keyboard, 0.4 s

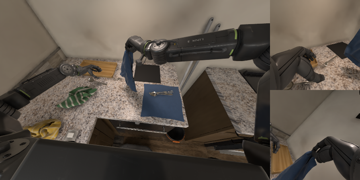R -33 266 449, -41 76 50, -49 -65 59, 0, tips 15 45 100, 19 50 106, 2 44 104, -10 41 103, -24 42 92. L -262 466 475, 60 80 3, -10 11 -99, 57, tips 13 -5 104, 18 -76 106, 3 -74 105, -10 -73 102, -23 -75 92. Base. Head 6 54. Camera 1541, 0 81 58, 100 0 0

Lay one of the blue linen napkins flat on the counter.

R> d4 r7 w1 q10 L> d17 r4 w4 k3 e1 l7 x7 index 0 6 0 middle 0 2 0 ring 0 2 0 little 0 2 0
